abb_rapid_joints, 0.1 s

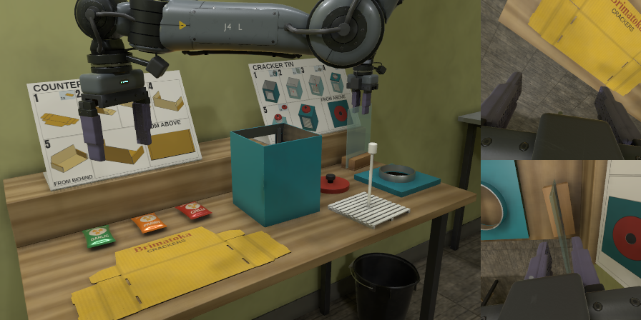R joints 55 63 -99 66 -47 0 24, 397 -547 1026, 0 0 -100, 95 -31 0, 28. L joints 20 7 15 79 7 -100 -24, 527 409 1134, 0 0 -100, 0 -100 0, 94. Torso joints 772. Base. Camera -4 863 1320, 51 -80 -31, -85 -53 -3
T_ROB_R: MoveAbsJ [54.9,62.6,-98.7,66.4,-46.9,0.5,23.6], vmax, fine, tool0;
T_ROB_R: g_MoveTo 28.0;
T_ROB_L: MoveAbsJ [20.2,7.2,15.1,78.5,7.3,-100.0,-23.9], vmax, fine, tool0;
T_ROB_L: g_MoveTo 94.0;
Set_torso [772.0];
Set_base [0.0,0.0,0.0];

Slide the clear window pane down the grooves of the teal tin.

T_ROB_R: MoveAbsJ [54.9,62.6,-98.7,66.2,-46.9,0.6,23.5], vmax, fine, tool0;
T_ROB_R: g_MoveTo 0.0;
Set_base [0.1,0.0,0.0];
